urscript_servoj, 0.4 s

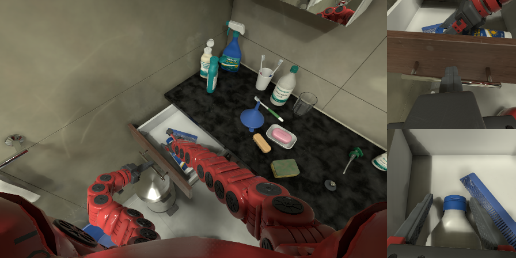R joints -3 15 -12 0 5 -2 152, 661 141 25, 56 43 -71, 60 -80 0, 66. L joints 63 -2 -13 23 28 -32 -97, 513 211 70, 64 -52 -57, -59 -81 7, 0. Torso joints 782. Camera 154 2 928, 54 1 -84, 2 -100 0
servoj([-0.0457, 0.2686, -0.2019, 0.0003, 0.0861, -0.0352, 2.6504]) # right
rq_move(43) # right
servoj([1.1057, -0.0379, -0.2215, 0.3935, 0.4958, -0.5613, -1.6981]) # left
rq_move(255) # left
set_torso([0.782])

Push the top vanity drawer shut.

servoj([0.1066, 0.1899, -0.2828, 0.1055, -0.1518, -0.1246, 2.6591]) # right
servoj([1.1054, -0.0386, -0.2219, 0.3947, 0.4954, -0.5623, -1.6972]) # left
